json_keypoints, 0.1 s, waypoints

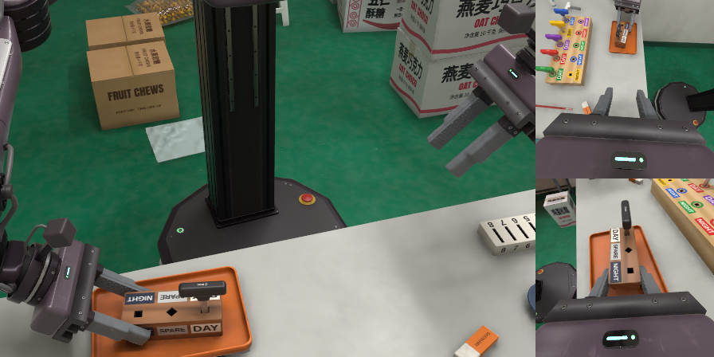R 618 -348 24, 21 76 -61, 96 -27 0, 50. L 656 27 208, -10 -66 -74, -99 15 0, 43. Camera 1106 -354 633, -72 26 -64, 34 94 0
{"right": {"points": [593.0, -439.5, 97.5, 584.6, -338.6, 24.3, 651.7, -357.1, 24.3]}, "left": {"points": [668.0, 106.5, 297.5, 625.4, 31.5, 208.3, 687.3, 22.4, 208.4]}}

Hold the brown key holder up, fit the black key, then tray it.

{"right": {"points": [592.8, -439.6, 96.5, 575.0, -335.8, 23.8, 660.4, -359.4, 23.4]}, "left": {"points": [666.9, 105.7, 298.0, 625.3, 30.4, 208.6, 687.3, 21.9, 208.8]}}
